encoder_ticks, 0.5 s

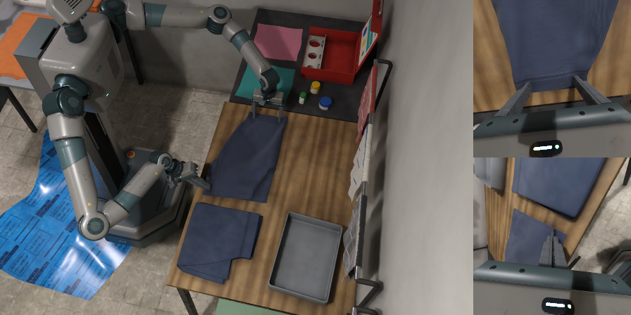R joints 32 51 -62 130 19 -74 149, 545 -220 840, 60 12 -79, -78 -16 -61, 3. L joints 79 25 -104 65 89 -69 -49, 725 210 819, 0 -1 -100, -100 0 0, 108. Torso joints 764. Base. Camera 899 -1053 2436, -14 53 -84, 98 22 -2
2408,2628,1345,3522,2265,1205,3747,3,2951,2336,870,2788,3060,1259,1491,108,764,0,0,2048

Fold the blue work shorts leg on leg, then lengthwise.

2361,2627,1340,3523,2162,1231,3793,1,2950,2335,870,2785,3060,1260,1490,108,764,0,0,2048
